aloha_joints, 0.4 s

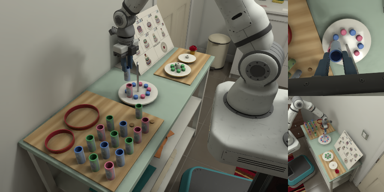R joints 13 33 108 1 39 7, 585 -117 921, 0 1 -100, -36 -93 -1, 27. Torso joints 530. Base. Camera 238 690 1447, 25 -75 -62, -95 -32 0
[0.234, 0.568, 1.883, 0.021, 0.673, 0.117, 0.24, 0.530, 0.000, 0.000, 0.000]

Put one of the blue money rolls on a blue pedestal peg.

[0.238, 0.584, 1.867, 0.017, 0.669, 0.116, 0.22, 0.530, 0.000, 0.000, 0.000]
